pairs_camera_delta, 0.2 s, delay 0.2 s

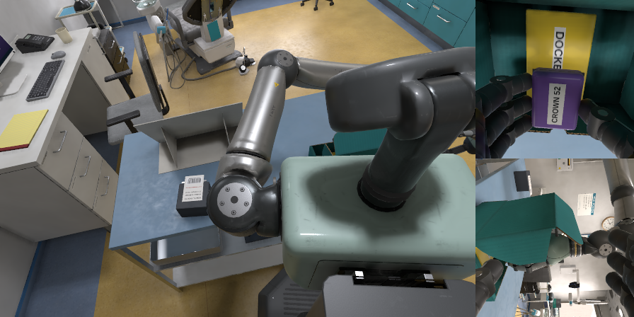R 623 -51 788, -99 3 14, -13 -59 -79, 100, tips 0 -60 145, 23 57 147, 0 58 147, -23 58 146. L 417 -48 964, 14 60 78, -98 17 5, 41, tips 0 30 145, 23 -28 146, 0 -28 147, -23 -28 147. Base. Camera 893, -13 -61 -78

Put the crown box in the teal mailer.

R: position x=+0 y=+0 z=+0 thumb thumb_x=+0 thumb_y=+0 thumb_z=+0 index index_x=+0 index_y=-1 index_z=+0 middle middle_x=+0 middle_y=+1 middle_z=+0 ring ring_x=+0 ring_y=+0 ring_z=+0 | L: position x=+1 y=+9 z=+8 grip=-15 thumb thumb_x=+0 thumb_y=-9 thumb_z=-2 index index_x=+0 index_y=+5 index_z=-1 middle middle_x=+0 middle_y=+6 middle_z=-1 ring ring_x=+0 ring_y=+5 ring_z=-1 | base forward=+0 left=+0 turn_left=+0.0
